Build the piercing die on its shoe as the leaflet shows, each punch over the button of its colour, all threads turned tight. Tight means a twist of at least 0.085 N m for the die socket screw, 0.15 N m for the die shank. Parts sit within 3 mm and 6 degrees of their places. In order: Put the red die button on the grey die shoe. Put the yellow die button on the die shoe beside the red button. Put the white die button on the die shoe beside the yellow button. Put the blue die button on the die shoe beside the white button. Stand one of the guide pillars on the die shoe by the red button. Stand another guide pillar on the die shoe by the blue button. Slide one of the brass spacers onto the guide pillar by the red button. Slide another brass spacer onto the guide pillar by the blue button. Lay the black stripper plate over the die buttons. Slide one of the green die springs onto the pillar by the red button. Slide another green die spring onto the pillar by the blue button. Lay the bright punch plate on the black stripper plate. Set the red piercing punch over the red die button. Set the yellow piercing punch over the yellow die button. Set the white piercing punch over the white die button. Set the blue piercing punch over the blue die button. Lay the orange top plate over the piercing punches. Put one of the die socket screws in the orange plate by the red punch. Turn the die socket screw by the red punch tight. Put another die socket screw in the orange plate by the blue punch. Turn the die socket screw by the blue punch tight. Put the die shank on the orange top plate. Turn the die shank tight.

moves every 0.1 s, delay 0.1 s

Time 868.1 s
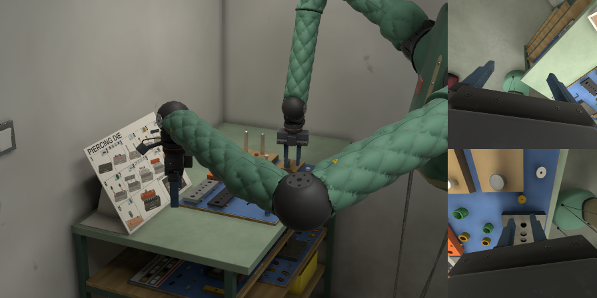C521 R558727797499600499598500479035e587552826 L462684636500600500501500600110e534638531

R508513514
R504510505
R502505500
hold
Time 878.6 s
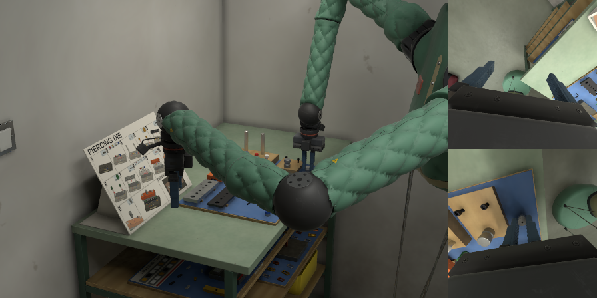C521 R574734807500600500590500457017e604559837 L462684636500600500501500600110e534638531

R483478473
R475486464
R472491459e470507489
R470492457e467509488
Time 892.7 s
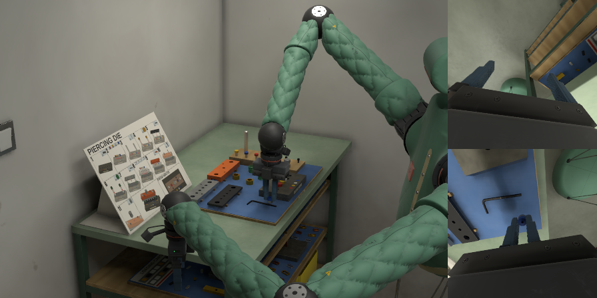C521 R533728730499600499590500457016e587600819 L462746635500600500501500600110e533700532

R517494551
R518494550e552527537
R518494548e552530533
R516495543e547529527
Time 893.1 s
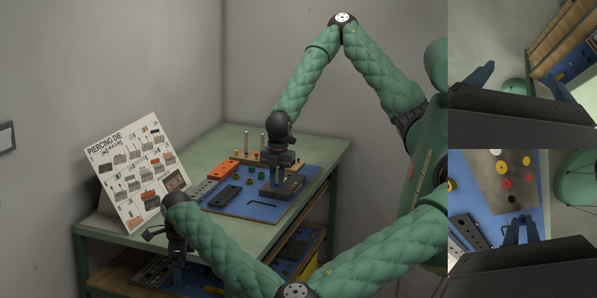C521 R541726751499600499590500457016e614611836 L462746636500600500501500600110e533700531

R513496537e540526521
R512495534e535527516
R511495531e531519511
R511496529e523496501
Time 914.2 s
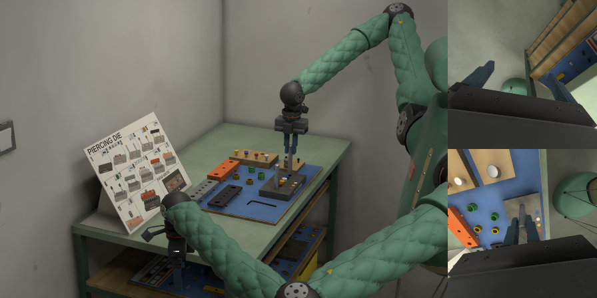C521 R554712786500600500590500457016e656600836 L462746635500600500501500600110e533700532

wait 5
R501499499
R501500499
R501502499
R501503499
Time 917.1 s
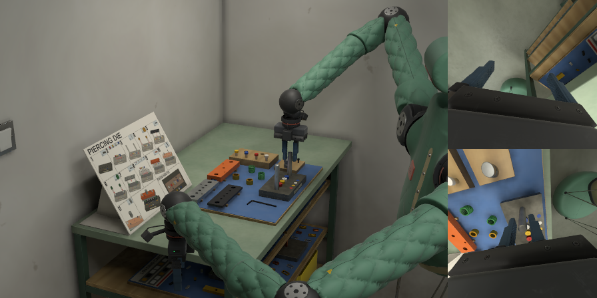C521 R554718786500600500590500457027e653604838 L462746635500600500501500600110e533700532

R501478499e502493496
R500470499
R496468498
R490473498500500500503
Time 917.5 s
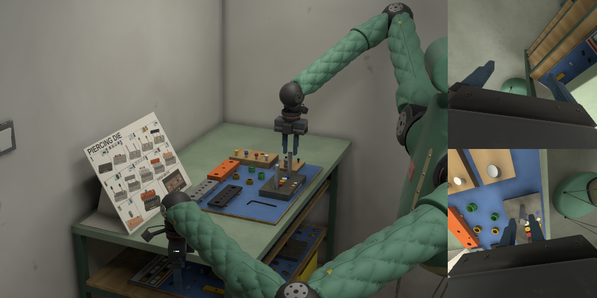C521 R554711786500600500590500457027e657599835 L462746635500600500501500600110e533700532

R479491497
R470507496500500500505e460520512
R467515495e455529514
R467516495e459548520
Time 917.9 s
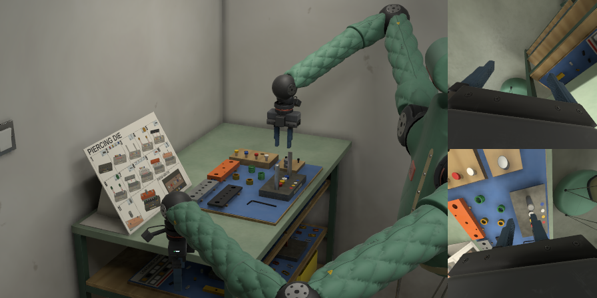C521 R543707785501600500590500457034e646605839 L462746635500600500501500600110e533700532

R471516495500500501505e464555520
R474514496e464528508
R475513496e460497494
R475512495500500501503
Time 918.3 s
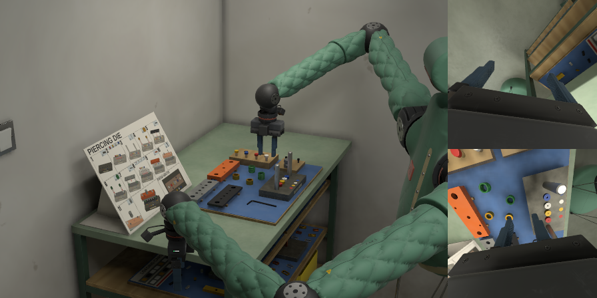C521 R531714784501600500590499457039e633617843 L462746636500600500501500600110e533700531

R473517495
R473523496
R481527498
R490527499
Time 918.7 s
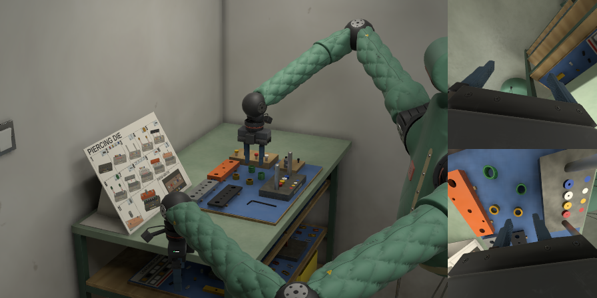C521 R519723782501600500590499457042e618615839 L462746635500600500501500600110e533700532

R498520499
R501513498
R502506499
hold
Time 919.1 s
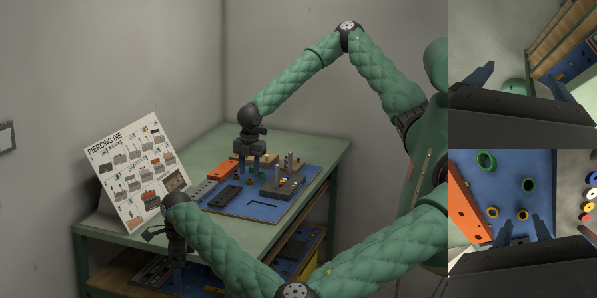C521 R517732782500600500590500457042e614616838 L462746636500600500501500600110e533700531

hold
hold
hold
R502503500
R503507500
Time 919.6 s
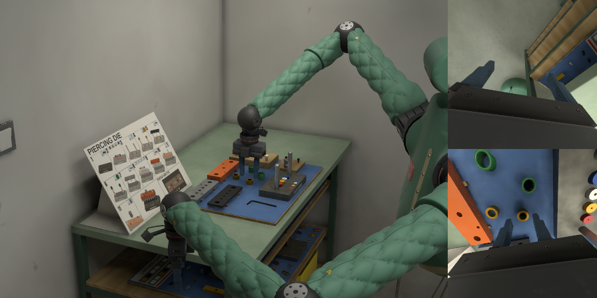C521 R517733782500600500590500457042e614617839 L462746635500600500501500600110e533700531

R503510500
R502509500
R501505499
hold
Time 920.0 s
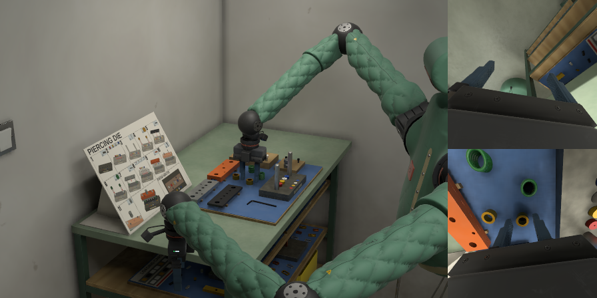C521 R518737782500600500590500457042e613618839 L462746636500600500501500600110e533700531

hold
R502497500500500500460
R502498500500500500460
R501498500500500500460
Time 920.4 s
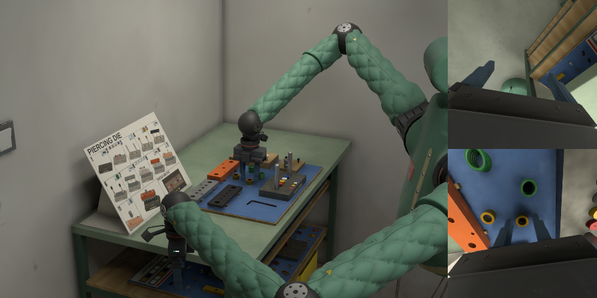C521 R518737782500600500590500457026e613618839 L462746635500600500501500600110e533700531

hold
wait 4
R501494499
R502488499
R503477497
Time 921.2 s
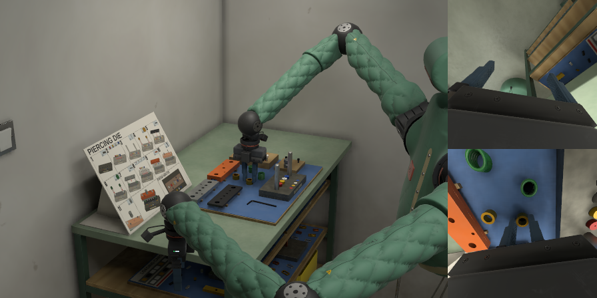C521 R518736782500600500590500457025e613618839 L462746636500600500501500600110e533700531

R506469494
R513463486
R520461478
R525461472e508481494
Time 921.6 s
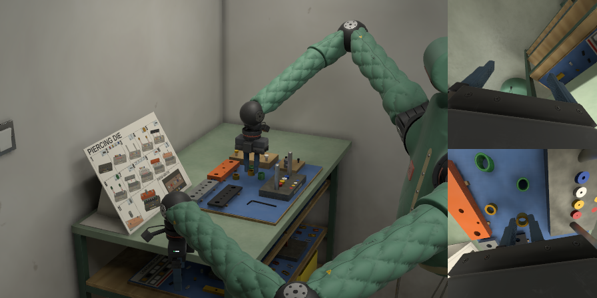C521 R521723778500600500590500457025e620614839 L462746635500600500501500600110e533700531

R527463470
R527464469
R527465470
R524470473
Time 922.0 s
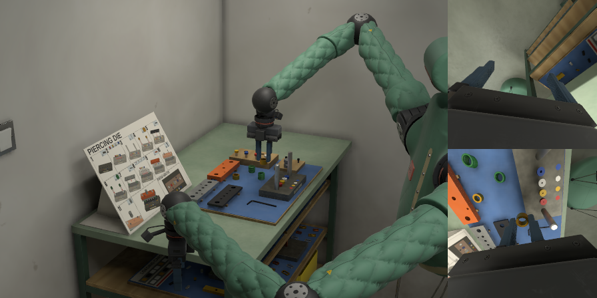C521 R532708766499600500590500457025e627607837 L462746635500600500501500600110e533700531

R521478477
R516492483
R511506488
R506512493
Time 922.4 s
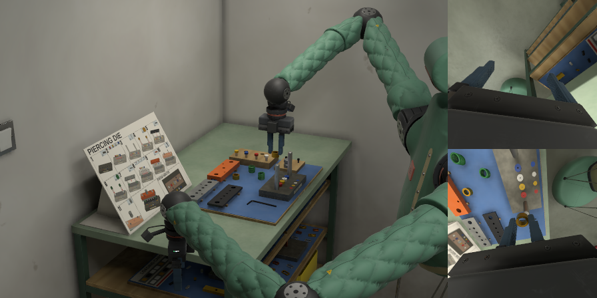C521 R539702757500600500590500457025e628604836 L462746635500600500501500600110e533700532

R503510497
R501505499
hold
hold
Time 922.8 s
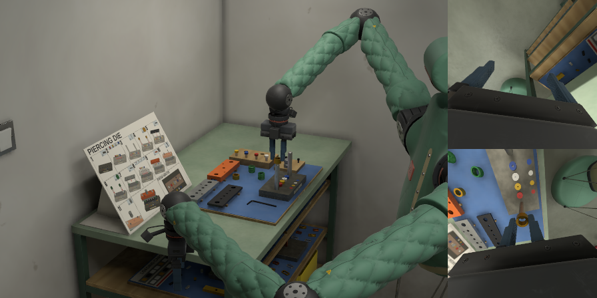C521 R540706756500600500590500457025e627604836 L462746636500600500501500600110e533700532

hold
hold
R501498500
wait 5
R502499499
R502501499
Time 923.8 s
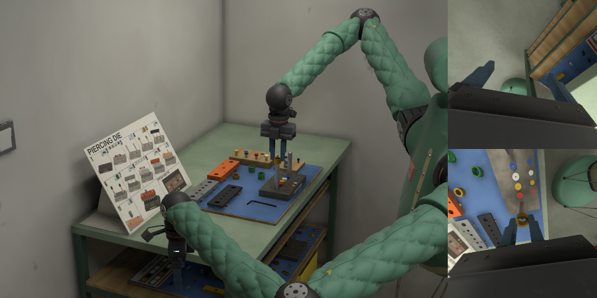C521 R540706756500600500590500457025e627604836 L462746635500600500501500600110e533700532

R501502500
R501503500
R501503499
R502503499
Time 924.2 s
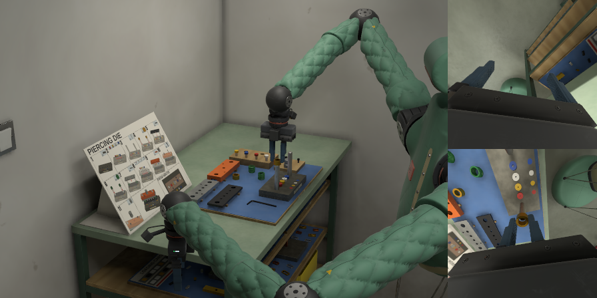C521 R540708756500600500590500457025e626605836 L462746635500600500501500600110e533700532

R501501499
hold
hold
hold
R502502499
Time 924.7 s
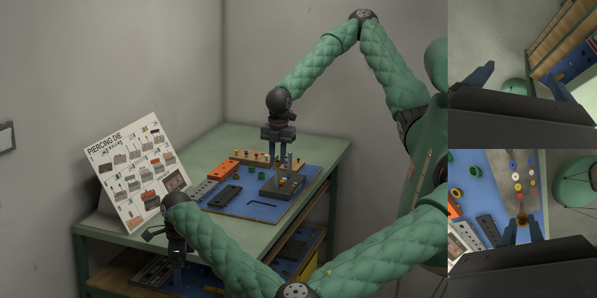C521 R540709756500600500590500457025e625605836 L462746635500600500501500600110e533700532

R502508499
R501517500
R501525500
R501531499
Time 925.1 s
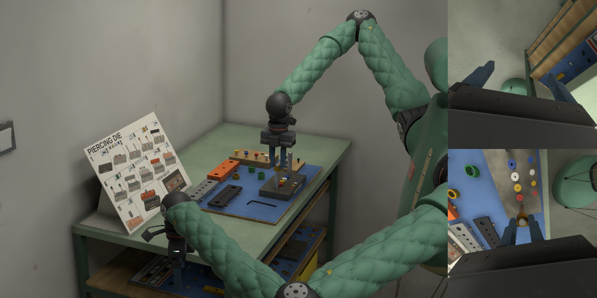C521 R540716756500600500590500457025e622607836 L462746635500600500501500600110e533700532

R502531499
R502527499
R502521500
R501514500
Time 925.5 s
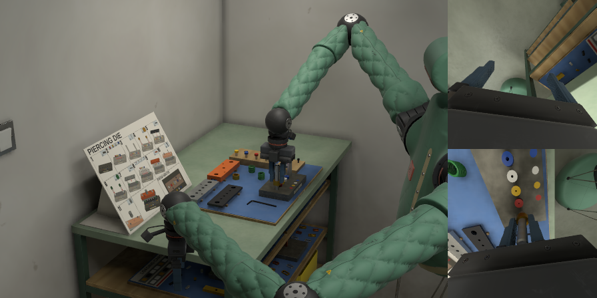C521 R540729756500600500590500457025e615610836 L462746636500600500501500600110e533700532

R501507499
R501502499
hold
hold
R501499500501500500511
